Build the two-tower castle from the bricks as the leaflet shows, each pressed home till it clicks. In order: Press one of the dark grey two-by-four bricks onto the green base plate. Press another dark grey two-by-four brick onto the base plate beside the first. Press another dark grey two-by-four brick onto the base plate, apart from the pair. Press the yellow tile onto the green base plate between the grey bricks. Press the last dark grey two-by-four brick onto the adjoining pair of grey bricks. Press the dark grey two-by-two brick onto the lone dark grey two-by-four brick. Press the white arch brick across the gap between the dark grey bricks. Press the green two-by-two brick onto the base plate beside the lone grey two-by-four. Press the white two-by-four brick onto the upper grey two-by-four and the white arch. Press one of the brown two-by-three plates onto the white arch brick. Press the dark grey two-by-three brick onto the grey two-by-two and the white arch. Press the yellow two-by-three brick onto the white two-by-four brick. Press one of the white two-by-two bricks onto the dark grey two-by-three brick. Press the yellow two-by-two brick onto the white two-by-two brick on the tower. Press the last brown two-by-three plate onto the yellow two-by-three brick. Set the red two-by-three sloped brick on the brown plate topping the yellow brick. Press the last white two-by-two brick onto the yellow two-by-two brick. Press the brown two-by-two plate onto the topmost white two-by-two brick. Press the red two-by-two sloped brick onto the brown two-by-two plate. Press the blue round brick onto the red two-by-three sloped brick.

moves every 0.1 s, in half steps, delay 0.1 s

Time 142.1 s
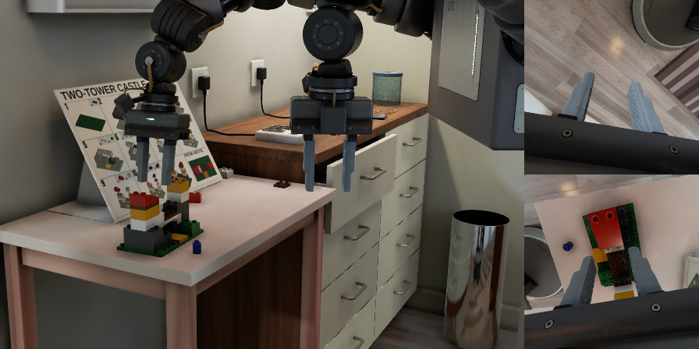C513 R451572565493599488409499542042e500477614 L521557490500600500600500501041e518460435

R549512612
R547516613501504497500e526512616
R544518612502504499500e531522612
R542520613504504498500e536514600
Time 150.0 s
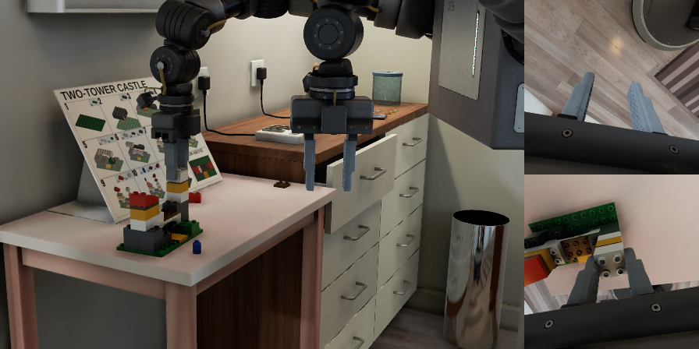C513 R457576581500600500540500592031e499485619 L521557490500600500600500501041e518460436

hold
hold
hold
R503510501
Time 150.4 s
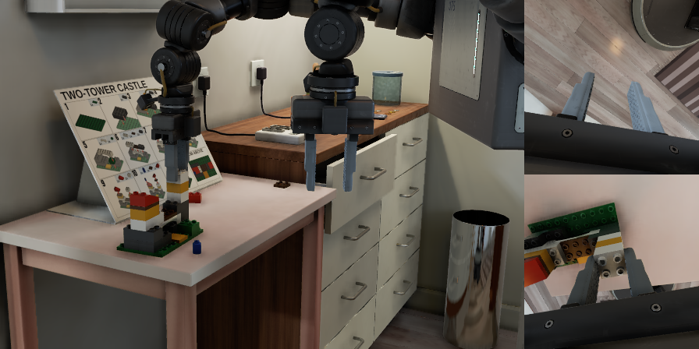C513 R457576581500600501540500592031e499485619 L521557490500600500600500501041e518460436

R503502501499500498511
hold
R502500499
R502498499
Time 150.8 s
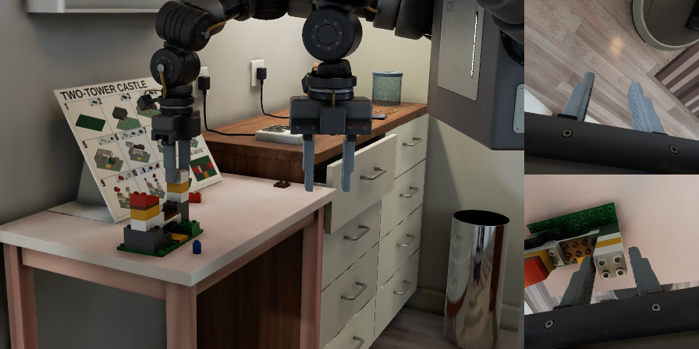C513 R457576581500600500540500592042e499485619 L520557490500600500600500501041e518460436

R500494500
R500476500500502500500
R501452502500506500500
R508424507500516500500e513444514
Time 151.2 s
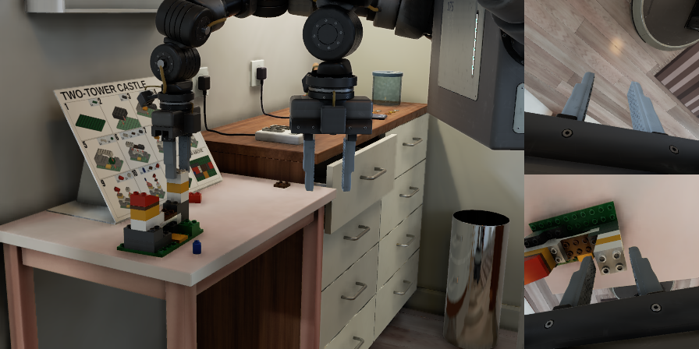C513 R457570581500600500543500590042e500482620 L520557490500600500600500501041e518460436

R518410518500528500507e522426527
R538412542500538500500e534416553
R559432565500542500500e541434582
R573472585500546500500e545460600
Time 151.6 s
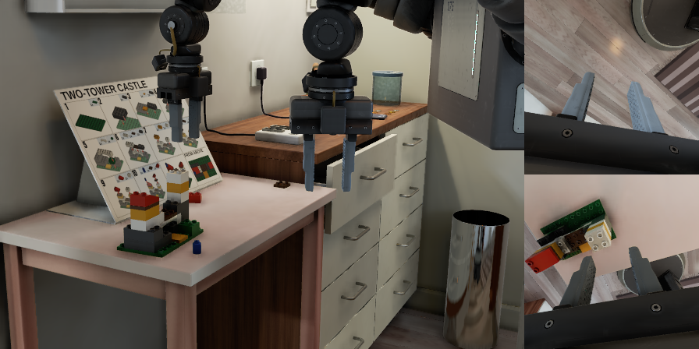C513 R464554589500600500563500578042e506467631 L521557490500600500600500501041e518460435

R579508591500548500500e545488605
R579532591499548498500e544512603
R578542589499550498500
R572546592499552498500
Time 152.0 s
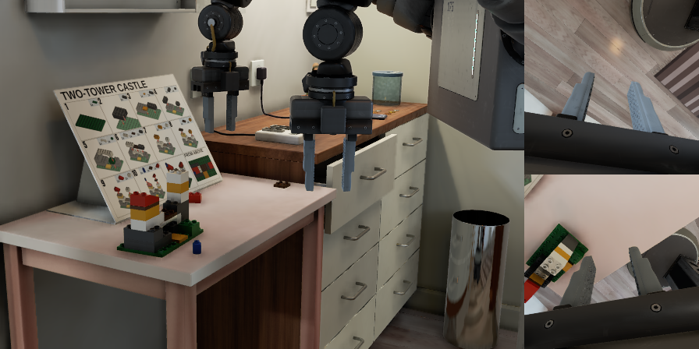C513 R481559608499600500586501551049e516468653 L521557490500600500600500501041e518460435

R569546594501552497500
R564546598502552499500
R561546600500550500500e568534583
R555546602500550500500e573538578
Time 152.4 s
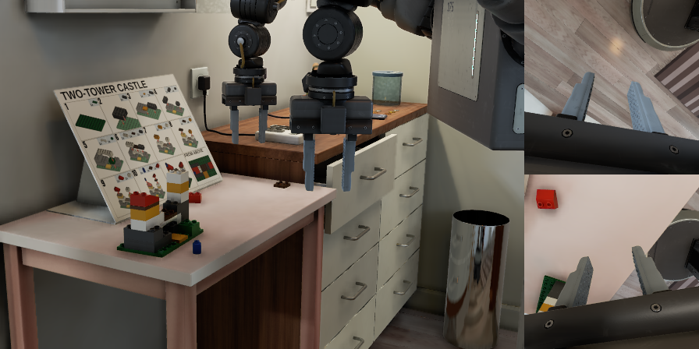C513 R494569628500600500599500515049e529476672 L521557490500600500600500501041e518460435

R549544603500550500500e578548576
R546546607499550498500
R545548609501548497500
R541550605502546499500
